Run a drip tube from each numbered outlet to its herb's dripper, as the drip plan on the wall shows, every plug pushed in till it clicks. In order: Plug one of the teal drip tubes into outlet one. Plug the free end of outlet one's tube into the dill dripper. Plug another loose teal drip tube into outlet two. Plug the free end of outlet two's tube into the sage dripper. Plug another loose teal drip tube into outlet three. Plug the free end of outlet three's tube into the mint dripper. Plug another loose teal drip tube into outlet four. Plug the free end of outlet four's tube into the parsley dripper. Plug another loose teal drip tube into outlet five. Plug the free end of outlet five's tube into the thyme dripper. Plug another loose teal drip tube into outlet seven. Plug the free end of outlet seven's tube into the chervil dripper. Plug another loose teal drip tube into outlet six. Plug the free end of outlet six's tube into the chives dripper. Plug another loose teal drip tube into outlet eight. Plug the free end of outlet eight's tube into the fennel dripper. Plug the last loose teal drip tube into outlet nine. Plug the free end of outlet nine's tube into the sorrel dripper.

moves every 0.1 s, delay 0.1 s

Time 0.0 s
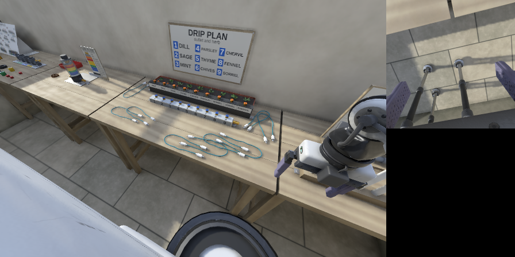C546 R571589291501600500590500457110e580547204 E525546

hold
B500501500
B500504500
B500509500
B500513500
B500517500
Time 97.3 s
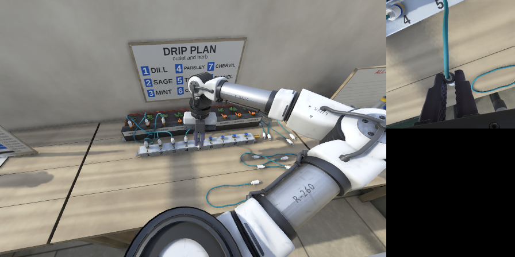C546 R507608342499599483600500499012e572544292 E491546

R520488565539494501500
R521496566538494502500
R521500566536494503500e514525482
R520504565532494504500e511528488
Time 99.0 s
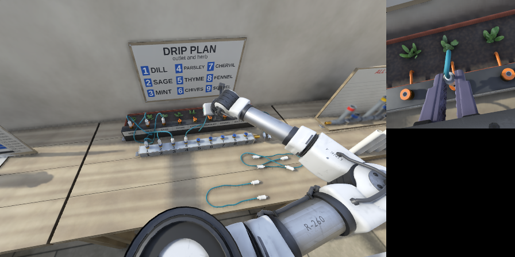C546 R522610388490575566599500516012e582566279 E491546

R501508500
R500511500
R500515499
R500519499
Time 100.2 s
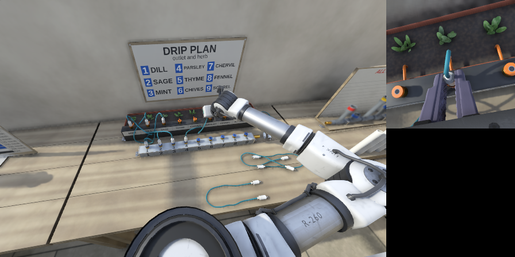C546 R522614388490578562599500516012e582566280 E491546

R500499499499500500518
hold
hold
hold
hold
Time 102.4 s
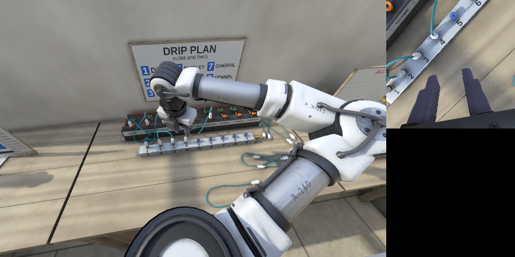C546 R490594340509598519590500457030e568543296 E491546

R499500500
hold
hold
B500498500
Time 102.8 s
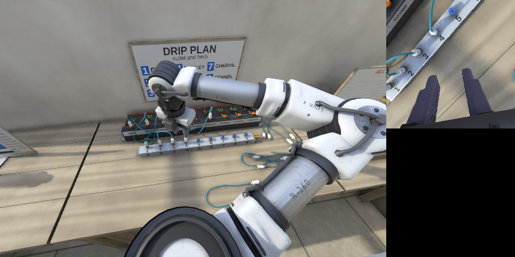C546 R490594340509598518590500456030e568542297 E491546

B500495500
B500492500
B500488500
B500485500
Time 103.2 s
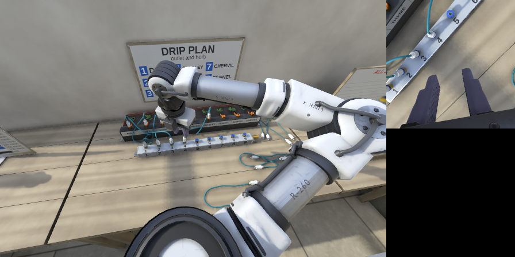C546 R490594340509598518590500456030e567542297 E491546

B500481500
B499478500
B499475500
B500473499
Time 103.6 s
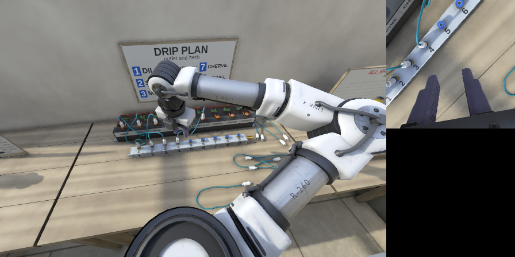C546 R490594340509598518590500456030e566542296 E491546

B500470499
B500467500
B499465500
B499463500
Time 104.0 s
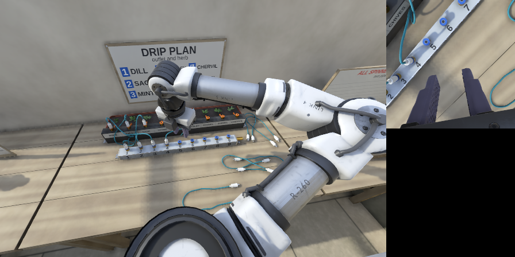C546 R490594340509598518590500456030e566542296 E491546

B499461499
B500459500
B500458500
B500456500
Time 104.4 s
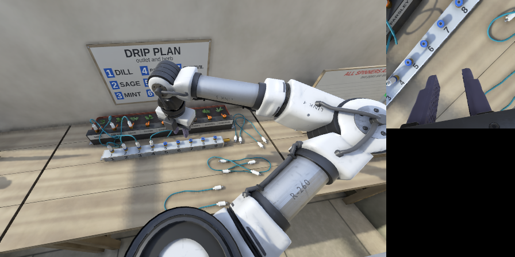C546 R490594340509598518590500456030e565542296 E491546

B499455499
B499455499
B499455499
B500454500
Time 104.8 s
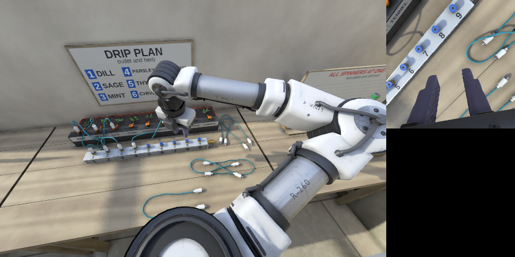C546 R490594340509598518590500456030e565542296 E491546

B500454500
B499455500
B499456499
B499456499
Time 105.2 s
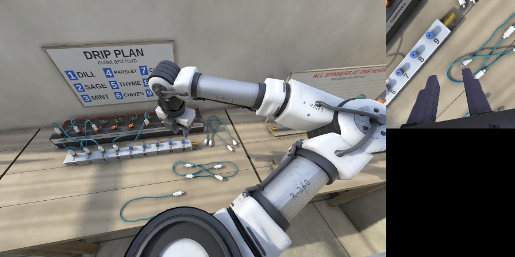C546 R490594340509598518590500456030e565542296 E491546

B500457500
B500459500
B500461500
B499463499
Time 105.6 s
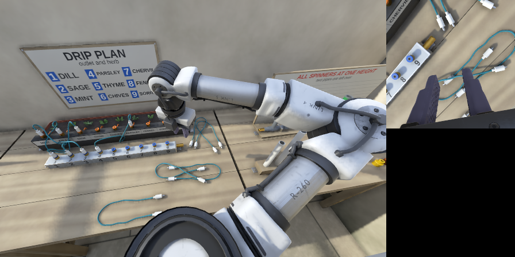C546 R490594340509598518590500456030e566542296 E491546

B499465500
B499467500
B500469500
B500472499
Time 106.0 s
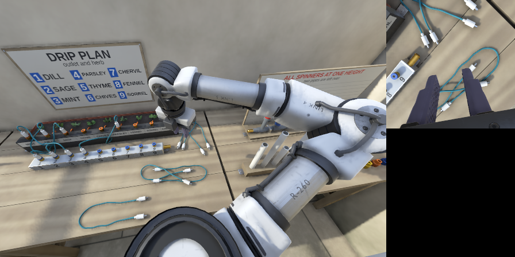C546 R490594340509598518590500456030e566542296 E491546

B500475500
B500478500
B500481500
B500485500
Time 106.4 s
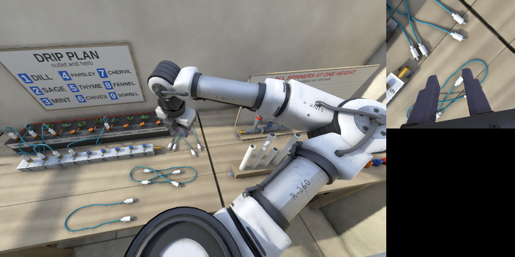C546 R490594340509598518590500456030e567542297 E491546

B499488500
B499491500
B500495500
hold
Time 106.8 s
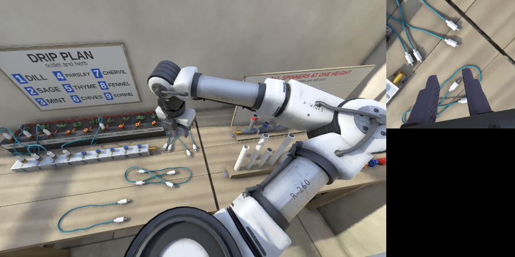C546 R490594340509598518590500456030e567542297 E491546

hold
hold
hold
hold
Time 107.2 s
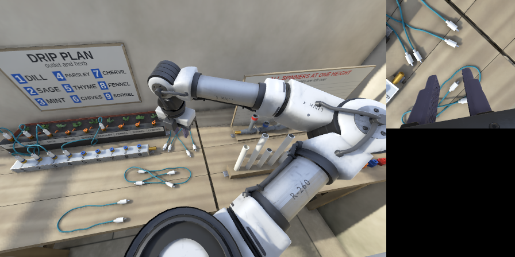C546 R490594340509598518590500456030e568542297 E491546

hold
R490505488496491502500
R479511476491481503500
R472515467485472504500
R469517463481465503500
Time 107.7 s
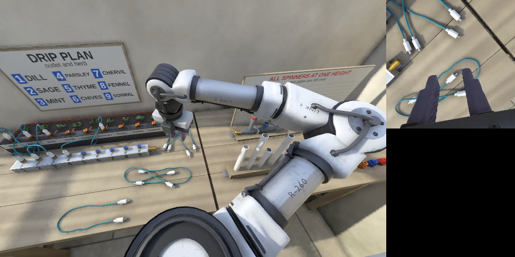C546 R485596335504599513595500468030e567545299 E491546

R470516464480462501500
R471515466480461498500
R473514468480461495500e457500540
R474514469480462492500e448490539
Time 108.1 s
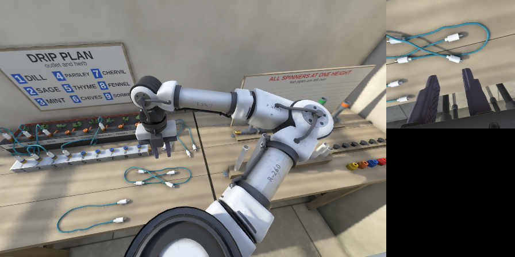C546 R473603320504599486598499522030e558555314 E491546

R474513470482462490500e437489539
R474513471484462488500e427488536
R474513471487462485500e416495533
R473513470489462483500e406497526
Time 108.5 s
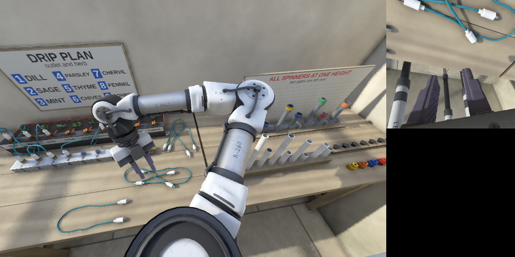C546 R461609307532590469570500572030e532550330 E491546

R472514469491462482500e397495514
R470515467493462481500e391503503
R469519465497463481500
R469523466499466483500
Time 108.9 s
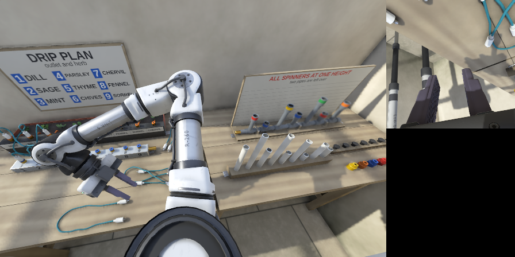C546 R450615294568572486520500598030e489550337 E491546

R477525475500476488500e425517478
R488523486501486494500e454503480
R495514494501494498500e479498489
Re494500497
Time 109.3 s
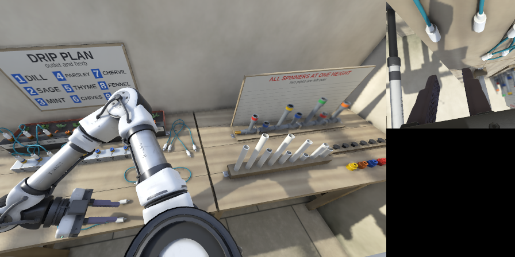C546 R440625283581557514483500599030e455557329 E491546

hold
hold
R499511498500502501500e496497497
R497521496500504500500e491496494
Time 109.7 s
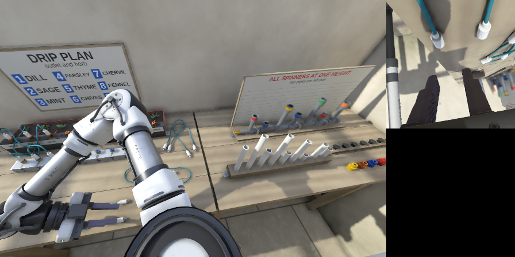C546 R440626283581557515481500598030e453557328 E491546

R497525496500504500500e490505495
R498524497500503500500e494511499
R499519499
R499512499
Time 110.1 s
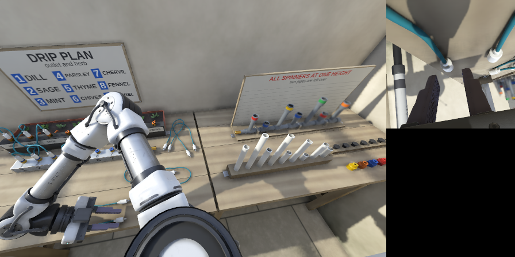C546 R439636281581557511486500599030e450559326 E491546

hold
R500502500500500501503
R500502500500501501470
hold
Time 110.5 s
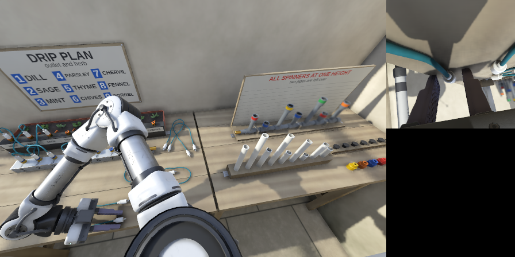C546 R438638281582557511487500599030e449561326 E491546

hold
hold
hold
hold
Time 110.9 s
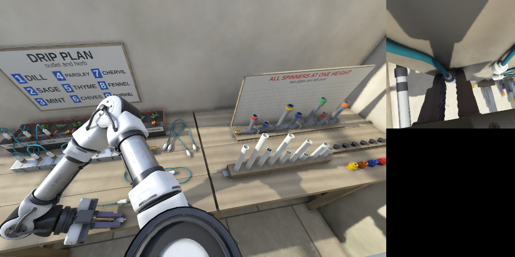C546 R438638281582557510487500599013e449561326 E491546

hold
hold
R499489503500501503500
R497474505500504506500
R491461511499510512500
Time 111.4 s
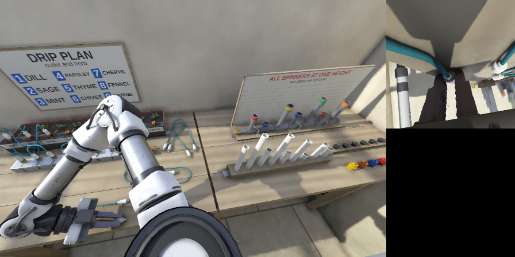C546 R438637281581558510488500599012e450559326 E491546

R482458518499515518500e545461511
R474462526500519523500e550463509
R468470532503521526500e550475509
R463481537506524528500e548496512
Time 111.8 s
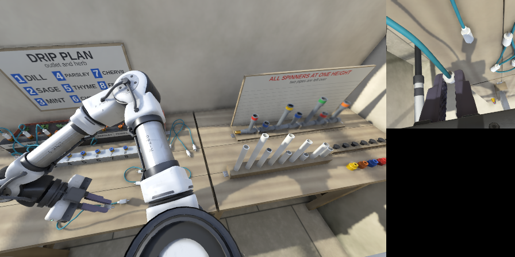C546 R431620289564577495508500600012e467545331 E491546

R460491540508525529500e544506512
R459498541511526529500e537514511
R459500541514526529500e530509507
R459502541518526527500e521499502
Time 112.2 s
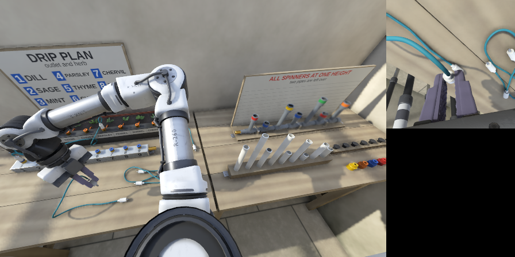C546 R415615305524597489544499590012e486545335 E491546

R458502542520525526500e510501501
R456502543522525523500e496505501
R455502545523525521500e484502499
R454504544523523518500e471498496
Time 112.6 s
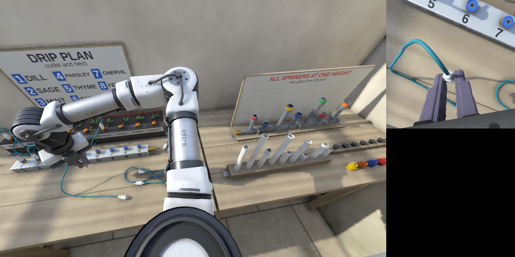C546 R397615324487598515574499567012e490547336 E491546

R458507541521519514500e464501495
R470514529516513508500
R483519516509507504500
R493514507504503502500
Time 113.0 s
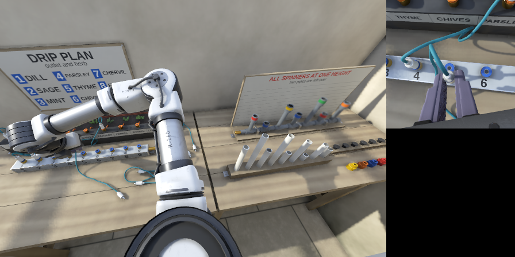C546 R381618340477585547590500544012e478547335 E491546

hold
hold
hold
R500501499
